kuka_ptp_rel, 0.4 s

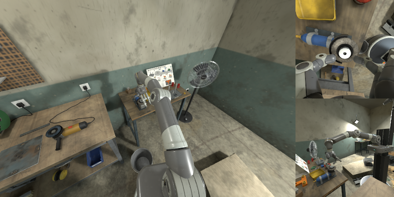R joints 1 69 25 39 -51 89 140, 813 97 144, 0 0 -100, -87 -49 0, 47, tips 0 -37 158, 30 125 157, 0 34 160, -30 125 157. Torso joints 820. Base. Head -8 43. Camera 23 145 876, 73 -11 -68, -15 -99 0

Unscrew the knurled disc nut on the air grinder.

PTP_REL {A1 -0.06, A2 0.35, A3 -0.19, A4 -0.26, A5 0.15, A6 -0.08, A7 0.95}
GRIP(48.2)
SET_base({forward -0.3, left 0.0, turn_left 0.01})
